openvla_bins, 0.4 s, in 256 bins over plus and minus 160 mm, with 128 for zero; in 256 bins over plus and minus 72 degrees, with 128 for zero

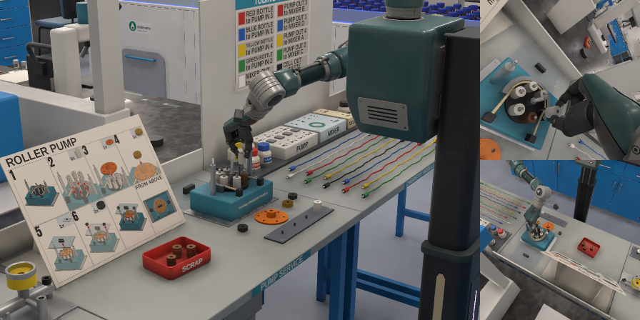R 4 -19 1915, 15 85 50, -79 -19 58, 7, tips 15 32 124, 15 62 125, 6 45 63, -11 42 56, -22 41 51. Base. Camera 768, 0 -94 -33

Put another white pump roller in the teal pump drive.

124 128 131 128 128 128 0 128 128 128 128 128 128 128 128 128 128 128 128 128 128 128 128 128 128
